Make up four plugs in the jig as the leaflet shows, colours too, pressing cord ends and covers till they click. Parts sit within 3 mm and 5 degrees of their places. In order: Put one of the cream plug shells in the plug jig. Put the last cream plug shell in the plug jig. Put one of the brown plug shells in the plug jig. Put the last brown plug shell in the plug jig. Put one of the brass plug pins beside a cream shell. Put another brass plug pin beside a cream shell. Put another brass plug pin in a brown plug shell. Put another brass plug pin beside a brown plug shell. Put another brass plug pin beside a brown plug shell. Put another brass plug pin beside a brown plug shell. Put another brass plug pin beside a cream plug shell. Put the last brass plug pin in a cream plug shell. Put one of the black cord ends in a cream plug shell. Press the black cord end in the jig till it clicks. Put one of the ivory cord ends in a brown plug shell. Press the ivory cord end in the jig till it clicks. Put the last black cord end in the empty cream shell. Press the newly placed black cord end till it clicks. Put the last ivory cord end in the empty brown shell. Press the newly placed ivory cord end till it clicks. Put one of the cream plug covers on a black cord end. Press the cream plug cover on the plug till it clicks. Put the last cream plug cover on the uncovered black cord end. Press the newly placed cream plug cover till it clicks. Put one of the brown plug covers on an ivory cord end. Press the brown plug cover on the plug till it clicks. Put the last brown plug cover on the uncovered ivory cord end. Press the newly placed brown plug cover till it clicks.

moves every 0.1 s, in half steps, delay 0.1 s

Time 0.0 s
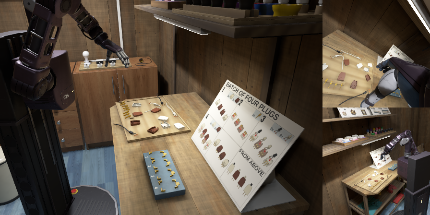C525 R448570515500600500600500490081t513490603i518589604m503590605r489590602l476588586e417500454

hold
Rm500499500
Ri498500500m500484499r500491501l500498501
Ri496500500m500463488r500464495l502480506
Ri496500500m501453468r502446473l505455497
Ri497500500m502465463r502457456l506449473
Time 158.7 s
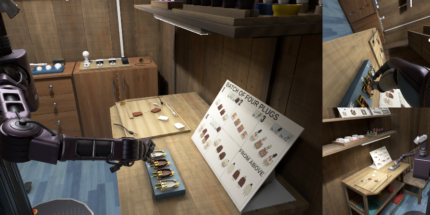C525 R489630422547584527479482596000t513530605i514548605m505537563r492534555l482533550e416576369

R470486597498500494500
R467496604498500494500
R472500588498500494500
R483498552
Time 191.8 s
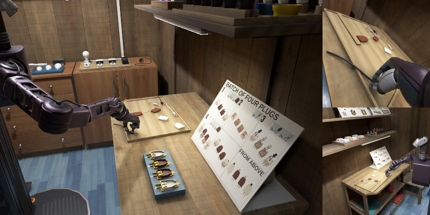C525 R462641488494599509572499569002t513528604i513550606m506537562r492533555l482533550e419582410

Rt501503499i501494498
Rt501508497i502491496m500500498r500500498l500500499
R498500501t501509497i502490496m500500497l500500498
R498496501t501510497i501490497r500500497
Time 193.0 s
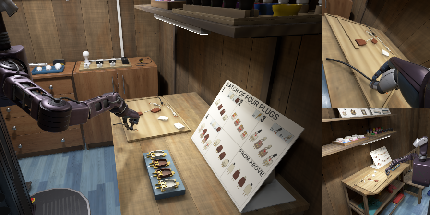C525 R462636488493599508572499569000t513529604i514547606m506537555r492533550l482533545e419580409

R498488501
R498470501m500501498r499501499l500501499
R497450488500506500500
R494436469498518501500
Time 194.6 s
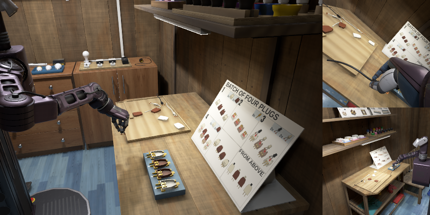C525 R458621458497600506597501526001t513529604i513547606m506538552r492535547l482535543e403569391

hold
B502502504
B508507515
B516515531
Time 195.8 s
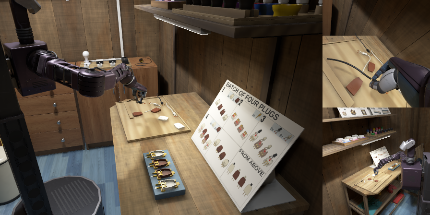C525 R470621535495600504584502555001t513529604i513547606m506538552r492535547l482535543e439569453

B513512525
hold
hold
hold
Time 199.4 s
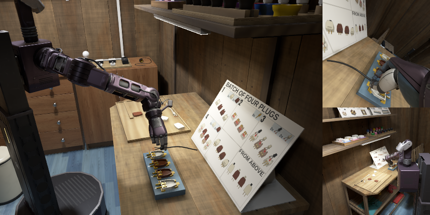C525 R502632441514599500520497402001t513529604i513547606m506538552r492535547l482535543e430560452

R499500502
hold
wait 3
R499498504
hold
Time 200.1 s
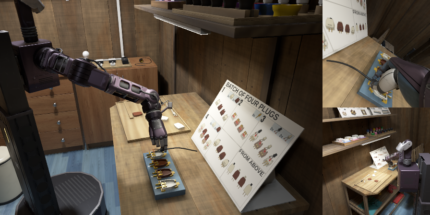C525 R502633441515599500521497402001t513529604i513547606m506538552r492535547l482535543e430560453

hold
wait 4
R500498500498500499500
R501500498
R501504498
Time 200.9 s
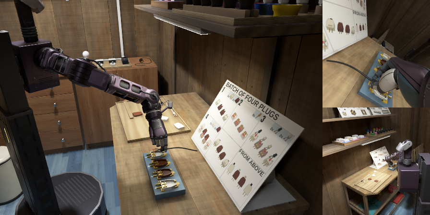C525 R502633441515599499521496402001t513529604i513547606m506538552r492535547l482535543e430560453

R500508500
R499508502t502510497r500501499
R499506502
hold
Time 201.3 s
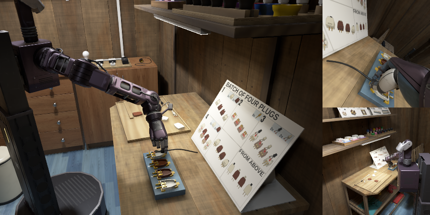C525 R502635441515599499521496402001t513530604i513547606m506538552r492535547l482535543e431561453

R498500501
R498500501
hold
hold
R499500502498498499500
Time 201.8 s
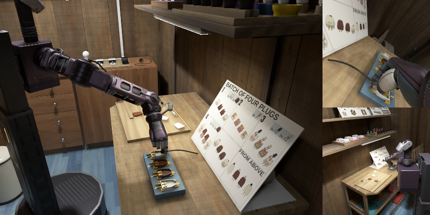C525 R502635441515599499521496402000t513530604i513547606m506538552r492536547l482535543e431561453

R499500502498494499500
R498502501
R498502501
R499504502
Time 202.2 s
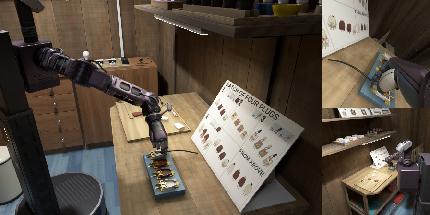C525 R502636440516599498523494403000t513530604i513547606m506538552r492536547l482535543e431561453

hold
R499502502
hold
hold
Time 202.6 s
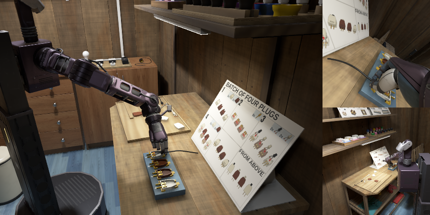C525 R502636441516599498523495403000t513530604i513548606m506538552r492536547l482535543e431561453

hold
Rt500505499i501495499
Rt499500500i500499500
Rt500498500i500502500
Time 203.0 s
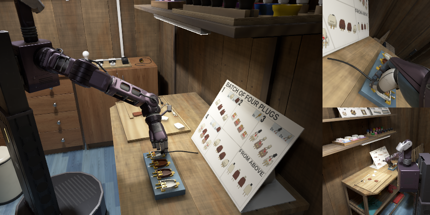C525 R502636441516599498523495403001t513530604i513549606m506538552r492536547l482535543e431561453

Rt500495500i499504499
Rt500494500i499507499m500500502r500500501l500500501
Rt499494500m500497504r500499505l500499503
Rt499495500m500500505r500499504
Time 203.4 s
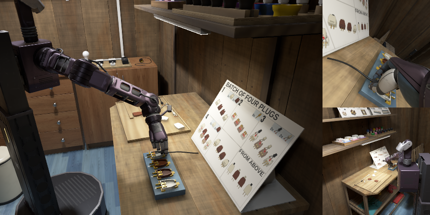C525 R502637441516599498523495403008t514525604i513553605m506538553r492535547l482535544e431561453

Rt499496500m500498505l501498504
R499496502t498497500m499500506r500498503
R499492502t499503499i500497499r500499505l500499503
R498488501t500507499i501494499m500501501r500500502l500500501
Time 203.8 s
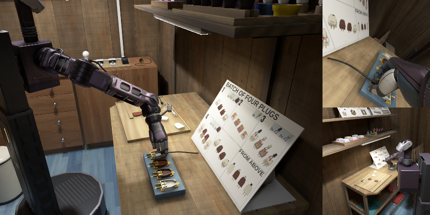C525 R502636441516599498523495403012t512521604i512556605m505535560r492533552l482533548e431561453

R498484501t501508499i501493499m500501498r500501499l500501499
R499486502t500501501i500500501m500501501r500500501l500500501
Rt500501500i500499500r500500501
Rt500497501i500503501r500500502
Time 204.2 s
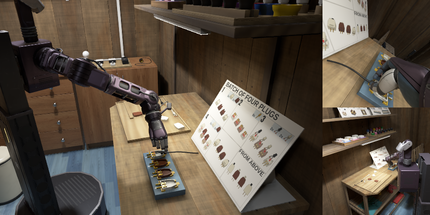C525 R502634441516599498523495403005t513527604i513552605m505537561r492534554l482533549e430560453

Ri500502500
hold
R499498502
R493496506504500501500
R487494512511500503500
R483494513515500502500
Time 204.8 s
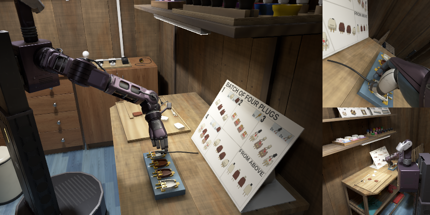C525 R502634441515599499523496403008t513525605i513553605m505537562r492534555l482533550e430560452

R483496513515500502500
R489502507
R495506503
R499512502501500502500
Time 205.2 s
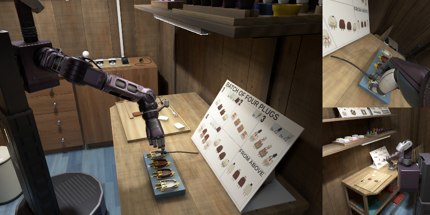C525 R499633443514599508523505403008t513525605i513553605m505537562r492534555l482533550e427558450

R499512502
R499514504i499501500
R501518504
Ri499503501
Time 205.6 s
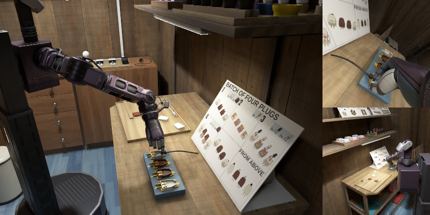C525 R499634443514599508523505403007t513525605i513552605m505537562r492534555l482533550e428558451

R499514504
R500506506
R500496506i499505502
R500488506
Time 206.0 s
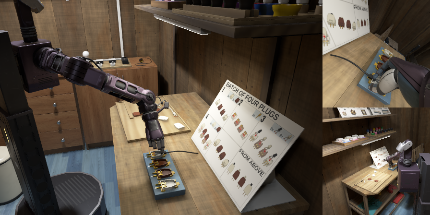C525 R499634443514599508523505403007t513525605i513552604m505537562r492534555l482533550e428559451

R501484502i499504502
R499486502i500501500
Ri500498499
hold
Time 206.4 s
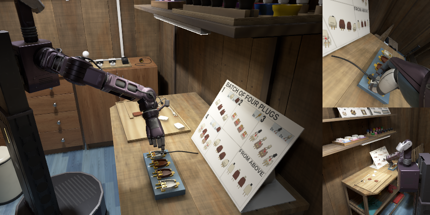C525 R499632443513599508523505403010t513525605i512556607m505537562r492534555l482533550e427558450

hold
hold
R513502493489500497500
R523508486478500494500
R518514489480500495500
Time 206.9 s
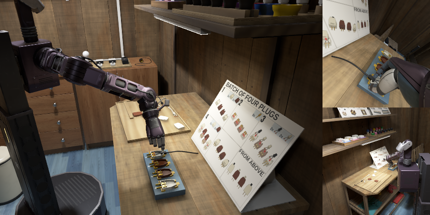C525 R500632442515599504523500403008t513524605i513554605m505537562r492534555l482533550e429559452

R507518496491500498500
R499516498
R498512501
R499506502
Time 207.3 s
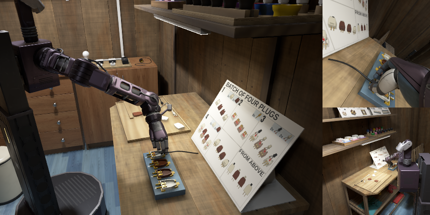C525 R502636441516599498523494403008t513524605i513554605m505537562r492534555l482533550e431561453

hold
Rt499500500
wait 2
Rt499505500i500495500
hold
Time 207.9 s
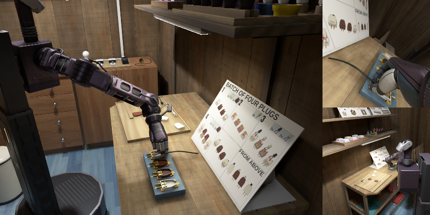C525 R502637441516599498523494403008t513525605i513554605m505537562r492534555l482533550e431561454

Rt499505500i500495500
Rt499505500i500495500
Ri500497500
Rt500505498i501495498r500500499
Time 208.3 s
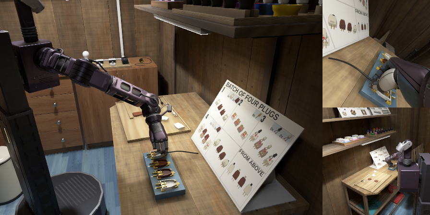C525 R502637441516599498523494403001t513529605i513549606m505537562r492534555l482533550e431561454

Rm500500498r500500498l501501498
Rt500508498i501493498m500500497r500500497
hold
R497498503m500500497r500500498l500500498
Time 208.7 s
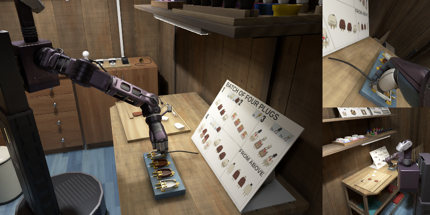C525 R502637441516599498523494403000t514530605i513548606m505537560r492534553l482533548e431561454

R497496505
hold
R499496502
R500496500
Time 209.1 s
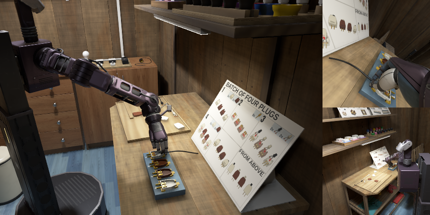C525 R502636441516599498523494403000t513530605i513549606m505537558r492534552l482533547e431561454

R499496498
hold
hold
R499498502
hold
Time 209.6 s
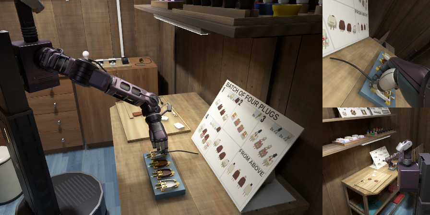C525 R502636440516599498523494403000t513530605i513549606m505537558r492534552l482533547e431561453

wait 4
R499500502
R499502502
R499504502
hold
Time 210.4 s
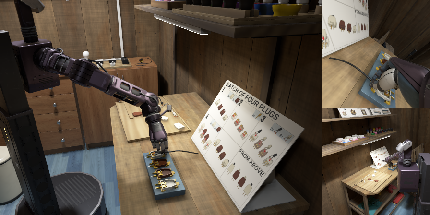C525 R502636441516599498523494403000t513530605i513549606m505537558r492534552l482533547e431561454

hold
R498500501
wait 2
Rt500503499i501496499
Rt499500500i500500501
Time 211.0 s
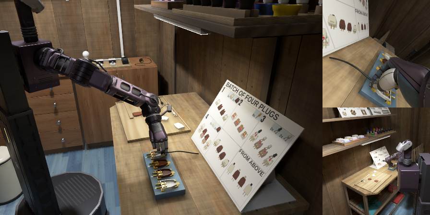C525 R502637441516599498523494403000t514530605i513549606m505537558r492534552l482533547e431561454

Rt500498500i500502500
Rt500496500i500504499
Rt500493500i499508499m500500501r500500501l500500501
Rt499493499i499509498m500500503r500500502
